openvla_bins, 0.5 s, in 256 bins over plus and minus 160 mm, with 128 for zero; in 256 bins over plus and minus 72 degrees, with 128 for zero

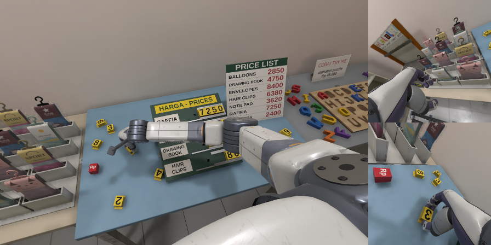R -233 109 794, 0 65 76, -71 -54 46, 30, tips 15 24 124, 24 69 125, 7 69 125, -10 41 65, -21 39 59. L -549 217 383, -1 65 76, 71 54 -46, 37, tips 15 -20 124, 24 -73 125, 6 -73 125, -10 -41 66, -21 -39 59. Base. Head -31 49. Camera 696, 0 -65 -76

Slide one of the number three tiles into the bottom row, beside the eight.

147 104 91 131 114 112 37 128 131 127 128 126 127 128 126 127 128 128 125 128 129 126 128 128 128 128 128 128 100 128 128 128 128 128 128 128 128 128 128 128 128 128 128 128 128 128 128 128 128
